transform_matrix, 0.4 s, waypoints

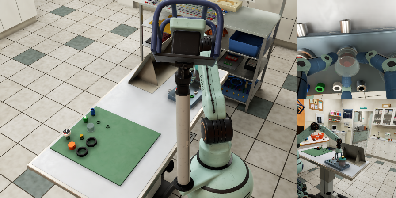R 512 -221 78, -1 0 -100, -19 -98 1, 35, tips 0 -24 146, 23 14 146, -23 13 147. Base. Camera -721 733 1225, 67 -37 -64, -49 -87 0
matrix: 0.983 -0.186 -0.008 0.512 -0.186 -0.983 -0.004 -0.221 -0.007 0.006 -1.000 0.078; gripper: 0.035; thumb: 0.000 -0.024 0.146; index: 0.023 0.014 0.146; middle: -0.023 0.013 0.147
base: 0.000 0.000 0.000

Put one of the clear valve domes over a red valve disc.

matrix: 0.983 -0.186 -0.007 0.512 -0.186 -0.983 -0.005 -0.221 -0.006 0.006 -1.000 0.078; gripper: 0.037; thumb: 0.000 -0.026 0.146; index: 0.024 0.014 0.146; middle: -0.024 0.014 0.147
